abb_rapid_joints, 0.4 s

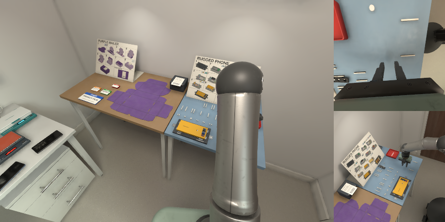R joints -7 39 -34 104 29 47 65, 525 -169 58, 0 0 -100, -95 30 0, 28. Torso joints 526. Base. Camera 14 156 691, 71 5 -70, 7 -100 0
MoveAbsJ [-6.6,38.5,-34.3,103.7,28.8,46.8,65.4], vmax, fine, tool0;
g_MoveTo 28.2;
Set_torso [526.2];
Set_base [0.0,0.0,0.0];

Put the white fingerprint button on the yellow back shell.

MoveAbsJ [4.5,42.3,-34.7,97.3,29.9,49.7,54.7], vmax, fine, tool0;
g_MoveTo 21.5;
